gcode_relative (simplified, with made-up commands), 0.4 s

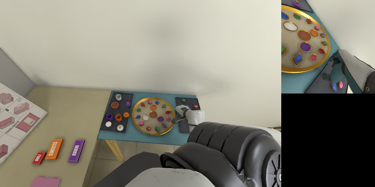R 229 -486 822, -5 -11 -99, 93 -38 0, 22, tips 15 21 124, 15 73 125, 6 44 74, -10 40 66, -22 39 59. Base. Head -36 50. Camera 51 -51 1547, 52 -37 -77, -58 -81 0

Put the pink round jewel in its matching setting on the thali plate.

G91 G1 X-37.5 Y-69.0 Z-1.4 A-1.9 B1.0 C-12.3 S21.9
